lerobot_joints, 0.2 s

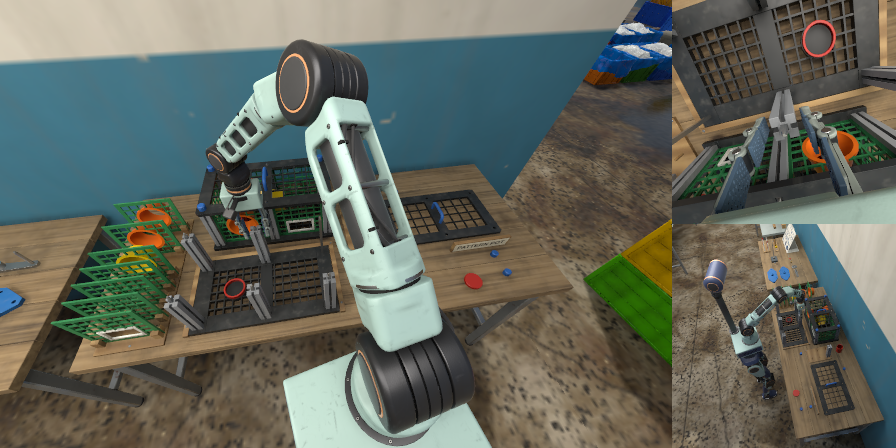R joints 2 50 29 90 -30 48 49, 553 168 178, 0 0 -100, 18 98 -1, 49. Torso joints 445. Base. Head -20 50. Camera -8 109 817, 60 -22 -77, -34 -94 0
{"j1.pos": 1.7, "j2.pos": 49.7, "j3.pos": 28.8, "j4.pos": 90.1, "j5.pos": -29.8, "j6.pos": 48.3, "j7.pos": 49.1, "grip.pos": 36, "t1.pos": 445.2, "forward.pos": 0.0, "left.pos": 0.0, "turn_left.pos": 0.0, "pan.pos": -20.0, "tilt.pos": 50.1}

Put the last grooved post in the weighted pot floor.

{"j1.pos": 2.1, "j2.pos": 47.8, "j3.pos": 29.5, "j4.pos": 90.0, "j5.pos": -28.7, "j6.pos": 50.1, "j7.pos": 48.5, "grip.pos": 36, "t1.pos": 445.2, "forward.pos": -0.2, "left.pos": 0.1, "turn_left.pos": 0.0, "pan.pos": -19.9, "tilt.pos": 50.1}
